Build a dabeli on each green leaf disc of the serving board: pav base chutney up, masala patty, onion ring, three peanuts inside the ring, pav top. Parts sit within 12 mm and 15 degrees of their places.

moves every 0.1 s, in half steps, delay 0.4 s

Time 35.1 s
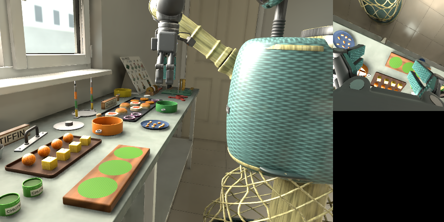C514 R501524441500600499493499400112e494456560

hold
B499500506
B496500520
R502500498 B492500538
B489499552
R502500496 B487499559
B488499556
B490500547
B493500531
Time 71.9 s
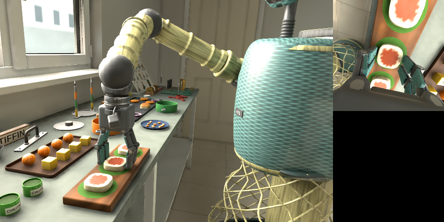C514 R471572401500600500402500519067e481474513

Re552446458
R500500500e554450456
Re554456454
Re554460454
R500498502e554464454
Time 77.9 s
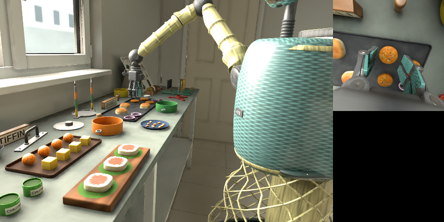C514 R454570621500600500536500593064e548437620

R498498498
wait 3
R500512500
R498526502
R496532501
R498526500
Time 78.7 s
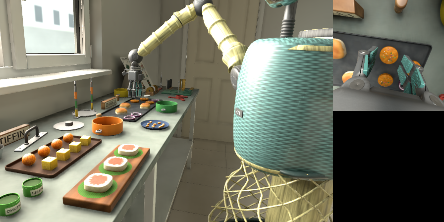C514 R454570621500600500536500593064e548437619

R500514498
R500506498
hold
hold
R500498498500500500485
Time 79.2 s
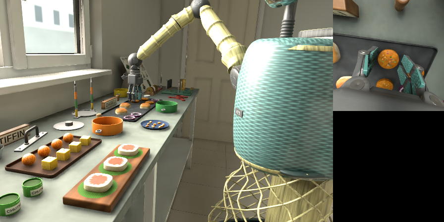C514 R453577621500600500536500593064e544440621

hold
hold
hold
hold
R500500500500500500496
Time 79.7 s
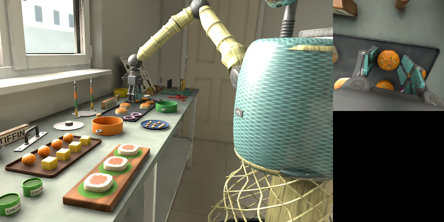C514 R453577621500600500536500593059e544440621

hold
hold
R501482496
R502460492e517480487
R504436482e527468479
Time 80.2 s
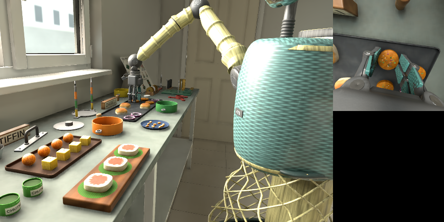C514 R453577621500600500536500593051e544440621

R505420466500498500500
R507416446500496500500
R508422430500496500500
R510440414500494500500
R510456400500492498500e508462453
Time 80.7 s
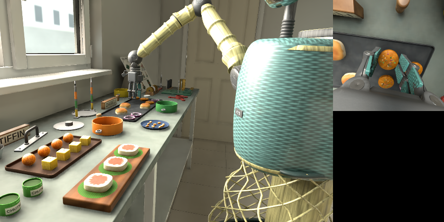C514 R453567619500600500536500593051e550434617

R512476390500492498500e495466446
R513492378500492500500e489470447
R516500373498490500500e484476448
R514500370498490500500
R515500368498490500500
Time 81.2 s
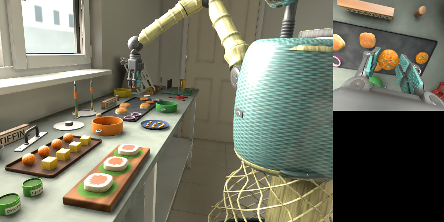C514 R456551597500600500531500595051e554423605

R515502366498488500500e475492462
R515502368498488500500e470506488
R514502370498488500500e464518505
R513502368498490500500e456524505
R513502366498488500500e450526496
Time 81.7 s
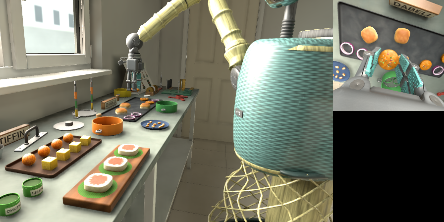C514 R460550562500600501522499598051e549417590

R515502366498488500500e447520479
R515502368498488500500e443518470
R513500368498488500500e441516459
R513500368496488499500
R515502368496490499500
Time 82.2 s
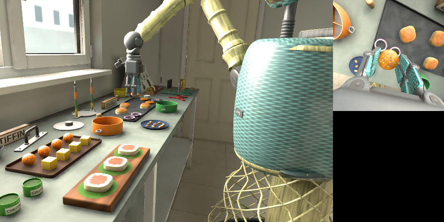C514 R464550527500600501511499599051e537422586

R515504368498490502500
R512512370498488502500
R512522372498488500500e459510400
R512528372498490500500e463514394
R514528370498490500500e465518395
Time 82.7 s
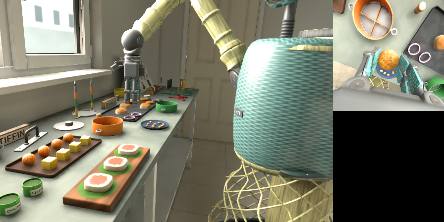C514 R467550495500600501502499600051e526423572

R514528370498490500500e466522395
R512530372498490500500e470526396
R512528380496492501500e475528403
R510524390496492501500e481528414
R508520410498494500500
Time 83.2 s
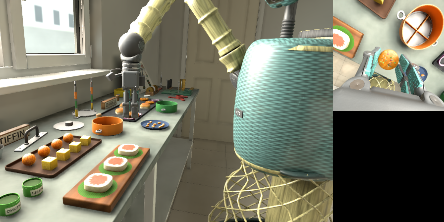C514 R472556457500600501490499600051e514426538

R507516428498496500500
R505510448
R503506468498498502500
R501504484
hold
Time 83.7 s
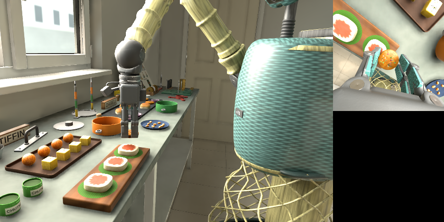C514 R475562430500600501484499599051e510432518

hold
hold
hold
R500506500
R500514498
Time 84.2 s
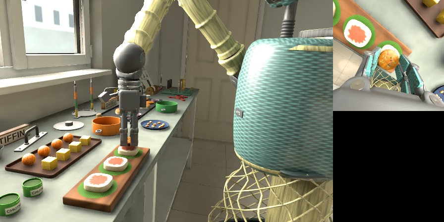C514 R475564422500600500482500598051e509435512

R500516498
R498512498
R500508500
R500504500500500500514
hold
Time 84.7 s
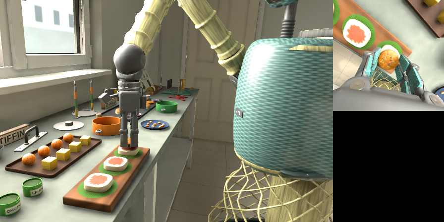C514 R475566422500600500482500598051e508436511

hold
hold
hold
hold
hold
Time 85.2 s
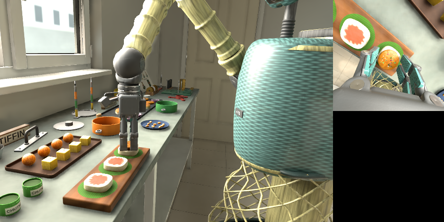C514 R475568422500600500482500598064e508436511

hold
R502500500
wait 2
R500500500
hold
R500498502
R499482504
R500462510
R501444525500502500500e501484553
R502436541e499484573
R500444561500504500500
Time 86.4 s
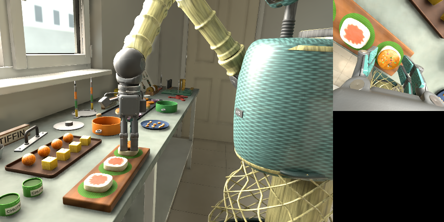C514 R475567422500600500482500598065e508436512

R499460575500506500500
R500476592500508500500
R498492610502508498500
R495498624502508498500
R494500629500510500500e528484602
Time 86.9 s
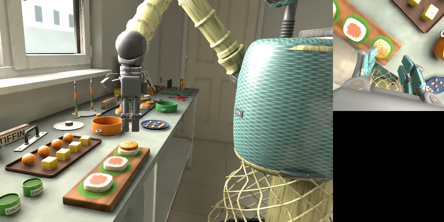C514 R475554431500600500484500599065e510431526

R495498632500512500500e534486603
R497498634502512498500e536492603
R495502636502512498500e538498604
R493504633502512500500e540502602
R493508633502512500500e539506598
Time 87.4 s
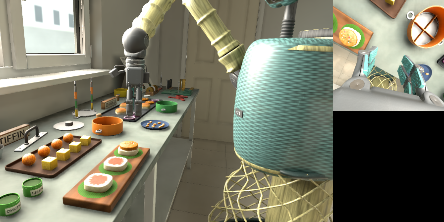C514 R474552461500600499492501600065e516426551

R493514631502512500500
R493518631502512500500
R495518634502512498500
R495518634502512498500
R497518634504512501500
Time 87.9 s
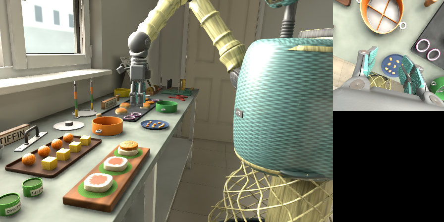C514 R473552497500600499503501600065e526426581

R497518634504512501500e558522577
R499518633502512500500e558524575
R499518633502512500500e560528574
R500518629504512501500e558526563
R502512598504508501500e543506529
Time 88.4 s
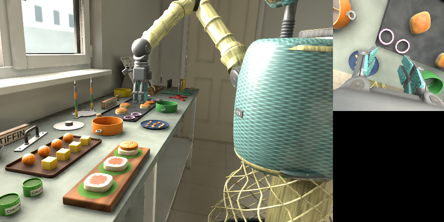C514 R472558537500600499515501599065e542434612

R501506564504506501500e527476489
R501504545504504499500e512440441
R502504541502504498500e505426415
R501502543502504500500e503438425
R503506556502504500500e504454442
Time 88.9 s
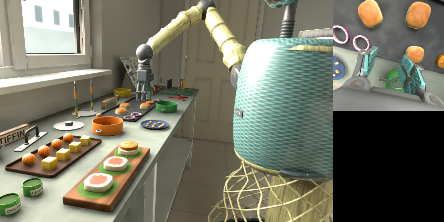C514 R473563568500600498524502597065e555438625

R505512587502506500500e505460446
R509514614502510500500e505470456
R512514619502510500500e505482476
R514514611500508500500e502492492
R512514592500506500500e500498498
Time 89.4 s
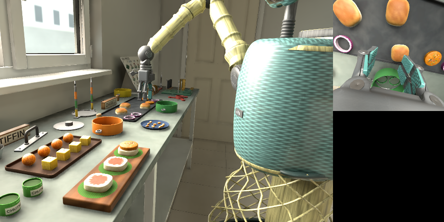C514 R473565579500600499527500596065e556426611

R510510571502504500500e500502500
R509506547e498500500
R506502530502502500500e498498500
R503502513
R502500502
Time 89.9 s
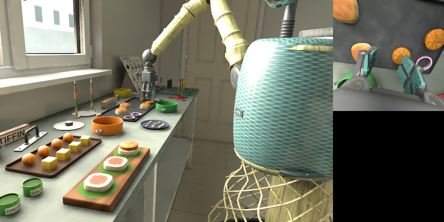C514 R476569608500600499535501594065e558422606

hold
hold
hold
hold
hold
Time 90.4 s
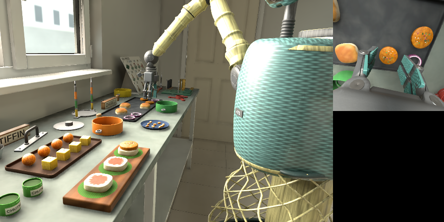C514 R478570616500600500536500593065e558423607

R498500498
hold
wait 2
R500512498
R498526500
R498530500
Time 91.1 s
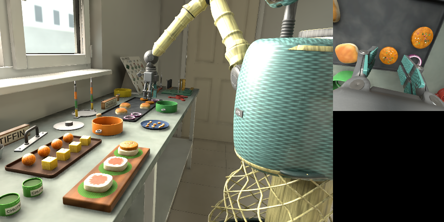C514 R477570616500600500536500593065e557423606

R500526500
R502516498
R500508498
hold
hold
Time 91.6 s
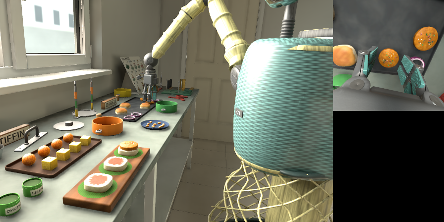C514 R477575616500600500536500593065e554424607

R500498498500500500484
hold
hold
hold
hold
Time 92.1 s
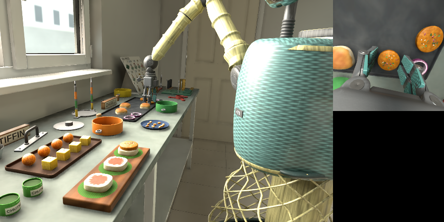C514 R477577616500600500536500593065e552425608

hold
R500480498
R501460494
R500440480e529470469
R500432461e519456437
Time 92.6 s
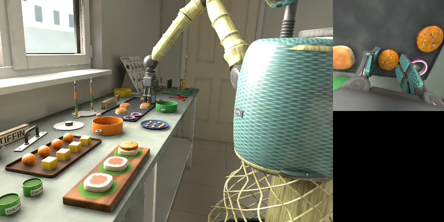C514 R477577616500600500536500593051e553425608

R498438442e510452422
R497450426e504460423
R499468408e498468432
R498482391e499480453
R496486379e499488467
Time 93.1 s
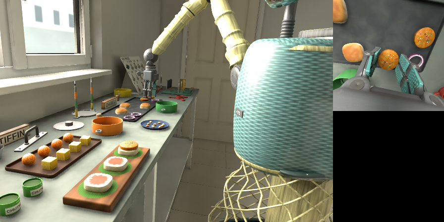C514 R477566612500600500536500593051e558419601

R496486371e500494482
R497486367e499502504
R497488367e493508515
R496490369e481516523
R495490366e469518520
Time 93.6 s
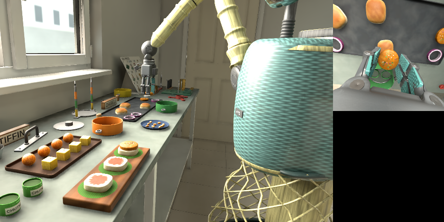C514 R476557582500600501536499593051e558411583

R495492364e459526522
R495494364e445536529
R495492366e433542529
R495492366e426540511
R495492364e430528475
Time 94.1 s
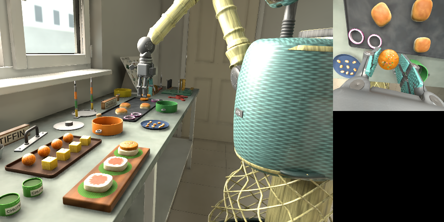C514 R475554546500600501536499593051e551414584

R495492364e432522455
R495490364e434518444
R495492366e445510421
R495496364
R496498362
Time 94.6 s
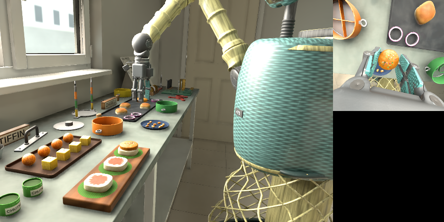C514 R474552514500600501536499593051e537420583

R495500366
R494502372
R493510376e460522408
R495520376e447538420
R495526374e451542412
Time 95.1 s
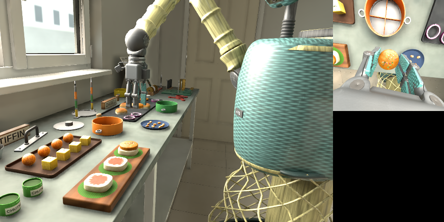C514 R473550477500600501536499593051e523422559

R494528372e464540397
R494528368e474538388
R494528368e480542390
R494526378e480546400
R494524389e466560426
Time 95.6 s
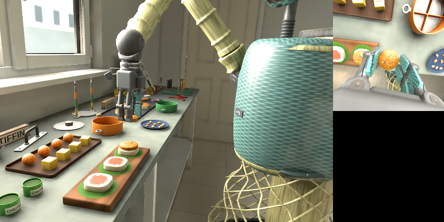C514 R472554444500600501536499593051e512429533

R495520405e469556443
R495516427e484542450
R496510448e489530465
R497506467e487524483
R497504485e491514494
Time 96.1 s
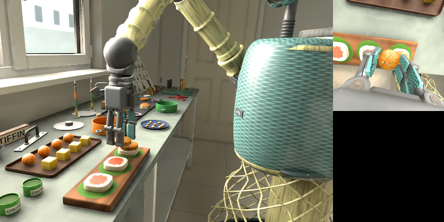C514 R471562408501600501536499593051e503444503

hold
R500498500
R500498500
hold
hold
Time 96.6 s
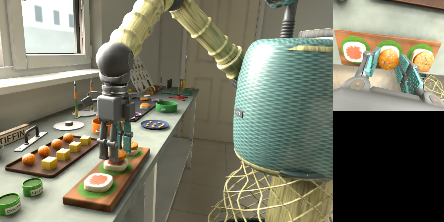C514 R470564397500600500536500593051e501449498

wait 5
R500508502
R498514502
R498516502
R500512500
R502508500
R500504500500500500514
